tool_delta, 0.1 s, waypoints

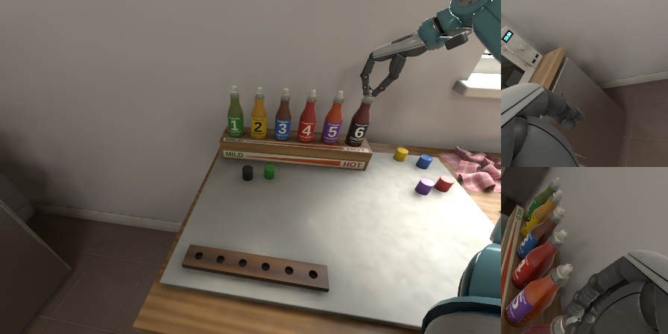R 315 204 571, -8 99 6, -77 -10 63, 1, tips 15 38 124, 25 56 126, 6 52 125. L -486 123 -90, 0 100 0, 58 0 -81, 96, tips 15 12 123, 21 -106 124, 4 -106 125. Base. Head -36 39. Camera 446, 0 63 78, 100 0 0

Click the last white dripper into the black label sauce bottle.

R500500505500501500499t500502499i499498499m500499499 L500500500500500500500 B500500500 E501500
